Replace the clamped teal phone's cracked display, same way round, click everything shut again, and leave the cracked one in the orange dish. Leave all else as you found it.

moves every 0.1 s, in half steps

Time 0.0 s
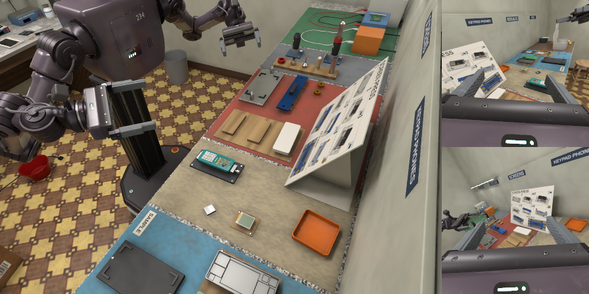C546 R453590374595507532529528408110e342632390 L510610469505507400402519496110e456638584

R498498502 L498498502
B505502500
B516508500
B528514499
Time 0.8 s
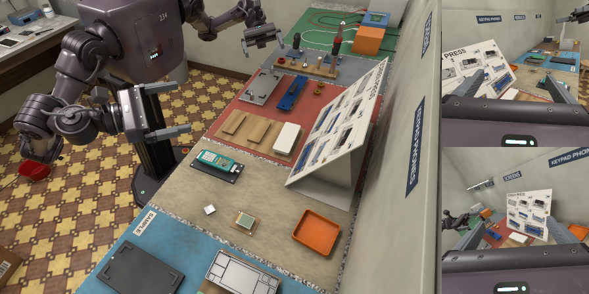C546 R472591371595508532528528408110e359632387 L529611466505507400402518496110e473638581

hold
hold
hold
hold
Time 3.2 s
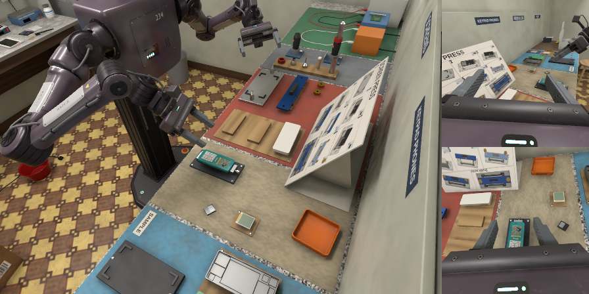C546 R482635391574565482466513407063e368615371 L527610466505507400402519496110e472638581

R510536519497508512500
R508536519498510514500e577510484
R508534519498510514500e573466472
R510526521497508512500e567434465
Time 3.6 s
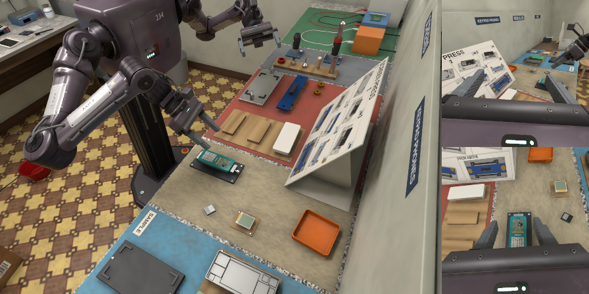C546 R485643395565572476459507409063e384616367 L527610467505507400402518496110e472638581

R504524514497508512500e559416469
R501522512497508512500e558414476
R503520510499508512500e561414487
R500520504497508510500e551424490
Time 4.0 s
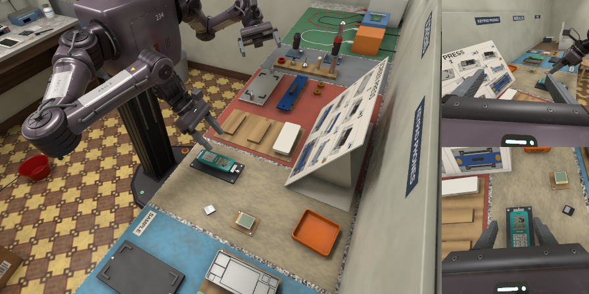C546 R486648397557576471453502412063e398597362 L527610467505507400402518496110e472638581

R498522500e526454499
R498520502e508486503
R496510500500500502500e502500500 Le504498500
hold
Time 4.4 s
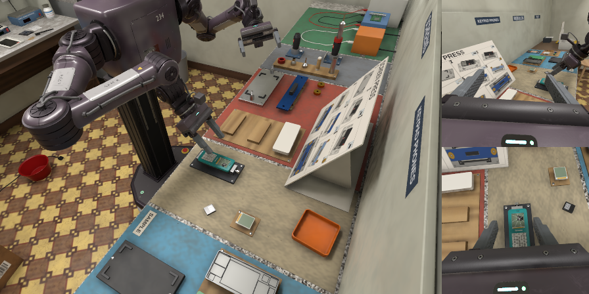C546 R486651397555577469451500413063e401591362 L527610467505507400402519496110e473639581

hold
hold
hold
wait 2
R496498502
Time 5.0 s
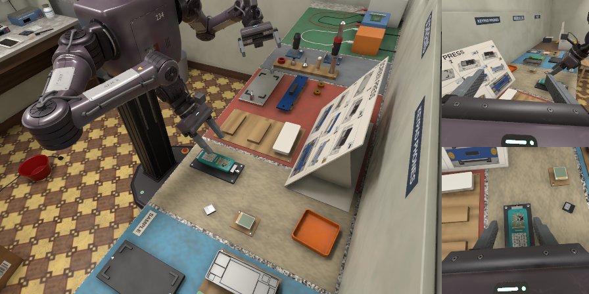C546 R486651397555577469451500413063e401591362 L527610467505507400402518496110e472638581

hold
hold
R502514496e494500497
R505532493500500498500e490508501
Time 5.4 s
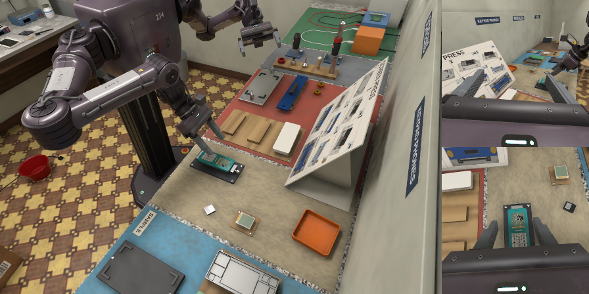C546 R487653397555577469451500413063e401591362 L527610467505507400402519496110e472638581

R507548489
R509558489
R507552491
R503540494
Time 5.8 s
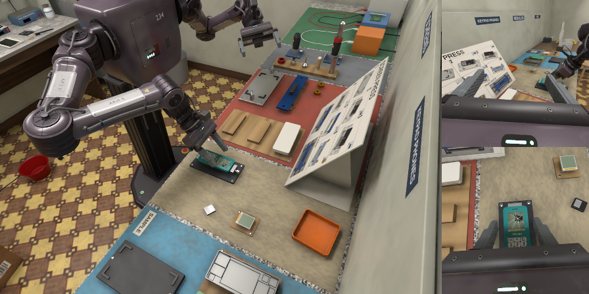C546 R489665395556577469451500413063e398597362 L527610467505507400402518496110e472638581

R500524498
R498512500
R498504502
hold
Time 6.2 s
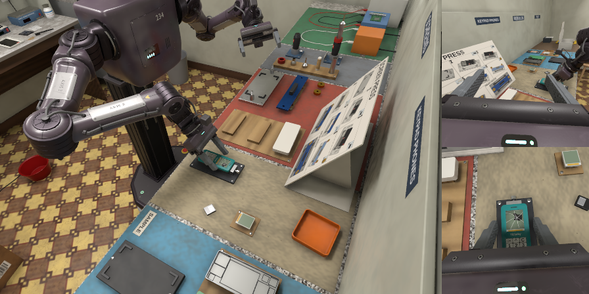C546 R489668394556577469451500413063e397598362 L527610467505507400402518496110e472638581

hold
R498498502500500500460
R498498500500500500460
R498498500500500498460
hold
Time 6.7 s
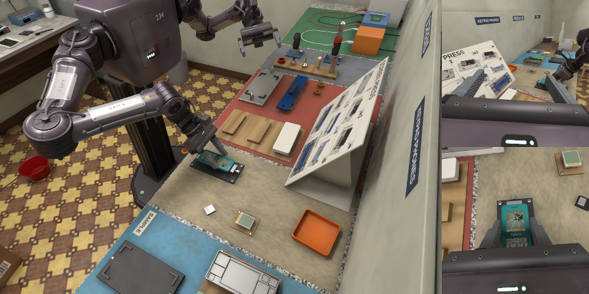C546 R489668394556577469451500413050e397598362 L527610467505507400402518496110e472638581

R498500500500500500460
R498500500500500500490
R498496500500500500490
R498490500500500500490
R498484500
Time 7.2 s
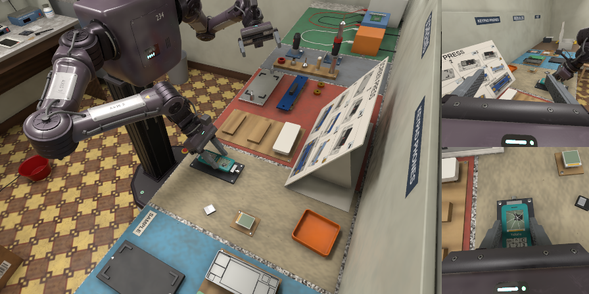C546 R489668394556577469451500413050e397598362 L527611467505507400402518496110e472639581

R498478500
R496474502
R496480500
R500484500
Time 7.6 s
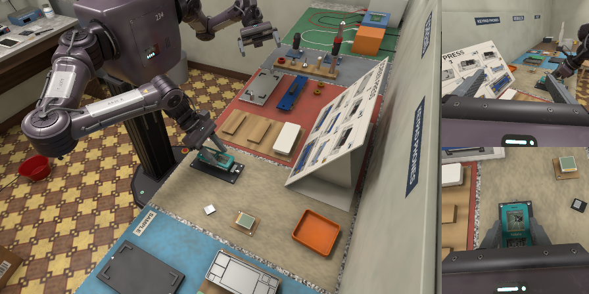C546 R489663395556577469451500413050e397597362 L526610467505507400402518496110e472638581

hold
R498498500
hold
hold
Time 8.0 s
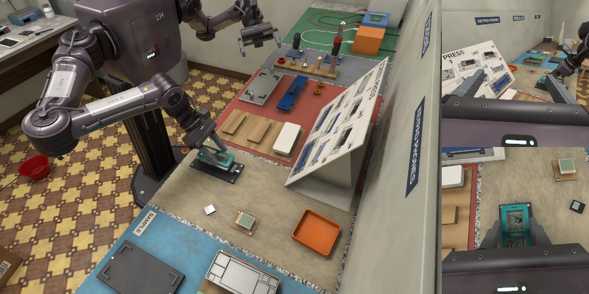C546 R489662394556577469451500413050e398596362 L527610467505507400402518496110e472638581

R515496492
R534492480
R551490470
R563490465e530490501
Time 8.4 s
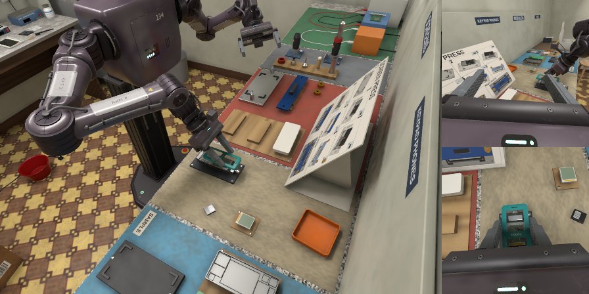C546 R496661390556577469451500413050e401596362 L527610467505507400402518496110e472638581

R570494460
R574498456
R574508456
R570520458
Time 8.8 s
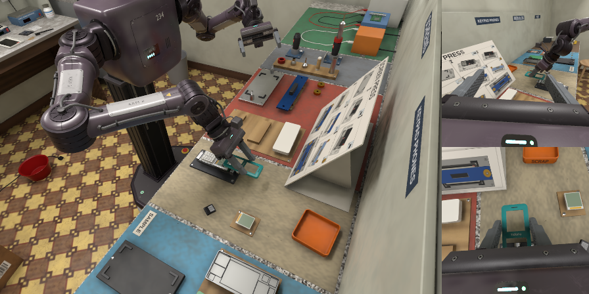C546 R512661381556577469451500413050e409596364 L527610467505507400402518496110e472638581

R559534465
R544544475
R525546485
R507542493
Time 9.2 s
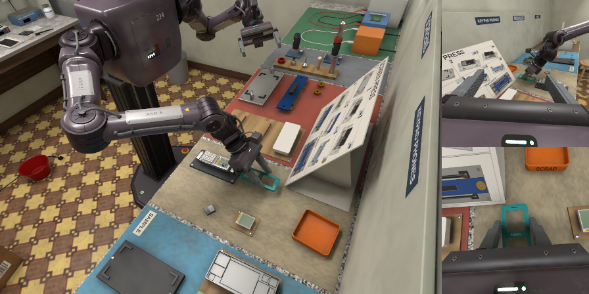C546 R523670375556577469451500413050e416600366 L527610467505507400402518496110e472639581

R500528498
R498516500
hold
hold
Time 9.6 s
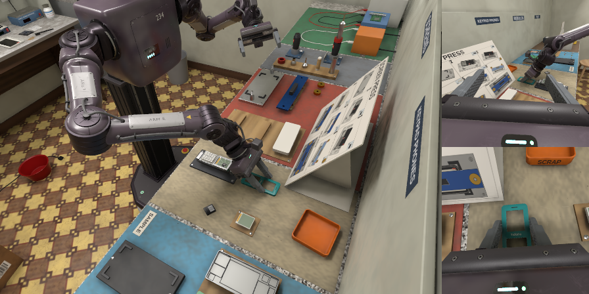C546 R523675375556577469451500413050e416601367 L527610467505507400402518496110e472639581

hold
R498500500500500500510
R498500500500500500509
hold
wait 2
